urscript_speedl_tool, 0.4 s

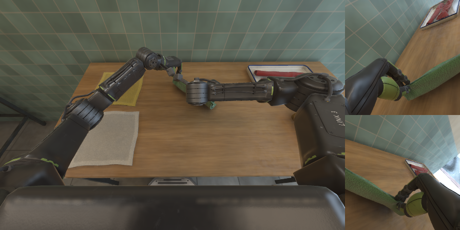R 165 445 385, 16 96 22, 68 -27 68, 2, tips 12 34 125, 24 50 126, 7 52 126, -10 43 56, -22 42 51. L 25 446 528, 20 97 16, -68 26 -69, 0, tips 18 -35 125, 25 -50 126, 6 -49 124, -10 -42 56, -22 -42 51. Base. Head 0 57. Camera 540, 0 84 54, 100 0 0

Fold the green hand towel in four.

speedl(in_tool([0.000, -0.022, 0.006, -0.05, 0.00, 0.00]), a=5) # right
rq_move(255) # right
set_thumb([-0.001, 0.004, 0.001]) # right
set_index([0.001, -0.003, 0.001]) # right
set_middle([0.000, 0.000, 0.000]) # right
set_ring([0.000, 0.000, 0.000]) # right
set_little([0.000, 0.000, 0.000]) # right
speedl(in_tool([0.000, 0.028, 0.005, 0.04, 0.01, 0.00]), a=5) # left
rq_move(255) # left
set_thumb([0.000, 0.000, 0.000]) # left
set_index([0.000, 0.000, 0.000]) # left
set_middle([0.000, 0.000, 0.000]) # left
set_ring([0.000, 0.000, 0.000]) # left
set_little([0.000, 0.000, 0.000]) # left
set_base([0.000, 0.000, 0.000])
set_head([0.00, 0.00])
